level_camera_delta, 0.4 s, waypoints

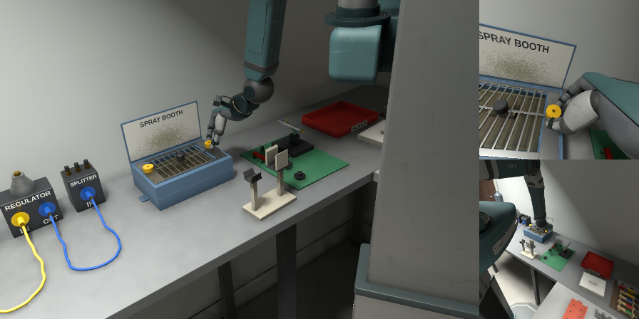R -115 498 989, -44 88 -14, -31 0 95, 13, tips 15 26 125, 15 65 126, 6 44 74. Camera 590, -3 49 87, 100 7 0

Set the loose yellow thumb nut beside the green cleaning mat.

R500496500502495495487t501509497i502489497m500500495
